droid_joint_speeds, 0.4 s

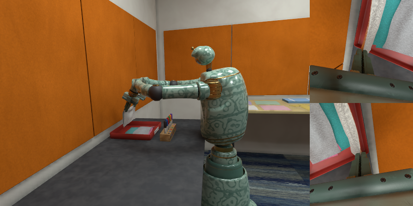R joints 96 17 -75 72 90 -102 -6, 685 -96 204, 47 -1 -88, 88 0 47, 3. L joints 100 18 -82 73 93 -96 -7, 683 91 204, 47 -2 -88, -88 1 -47, 3. Torso joints 258. Base. Camera 117 1440 493, 25 -95 -17, -97 -24 -5

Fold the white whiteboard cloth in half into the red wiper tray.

[-0.01, -0.01, 0.00, -0.02, -0.07, 0.06, -0.04, 0.96, -0.01, -0.02, 0.00, -0.03, -0.06, 0.05, -0.02, 0.96, 0.000, 0.000, 0.000, 0.000]
